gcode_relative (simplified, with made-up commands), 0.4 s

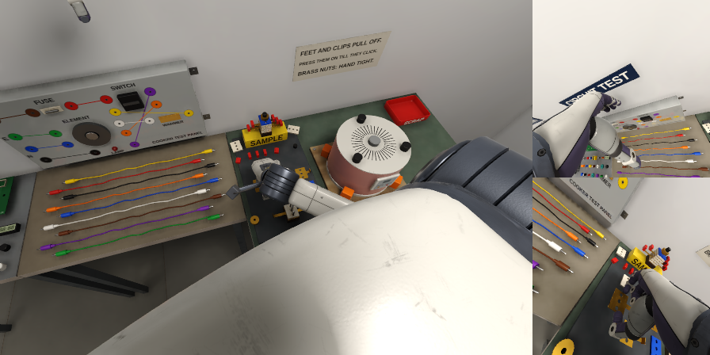R 415 -229 836, 0 0 -100, 95 -32 0, 22, tips 17 21 107, 17 73 108, 6 44 63, -10 41 57, -22 41 51. L 624 -35 1322, 0 0 -100, -100 0 0, 96, tips 15 12 123, 21 -106 124, 4 -106 125, -13 -107 122, -28 -104 102. Base. Head -34 60. Camera 105 -37 1521, 41 -28 -87, -56 -83 0

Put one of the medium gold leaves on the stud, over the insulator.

T1 G91 G1 X-78.5 Y-24.6 Z35.2 A0.2 B0.1 C0.2 S7.8
T1 M100 (middle) 0.0 1.0 -0.7
